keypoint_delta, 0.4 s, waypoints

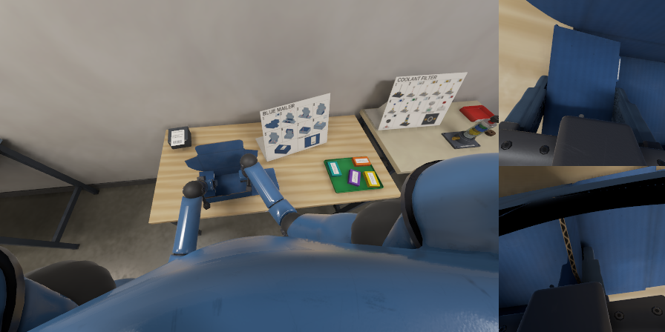R -2 845 378, 0 100 0, 98 0 18, 6. L -216 793 348, -1 86 50, 99 -6 13, 77. Base. Head -10 60. Camera 860, 0 87 50, 100 0 0

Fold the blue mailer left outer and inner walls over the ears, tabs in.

R500503501506500501494501498 L504502501509502503476498496 B500500500 E501500
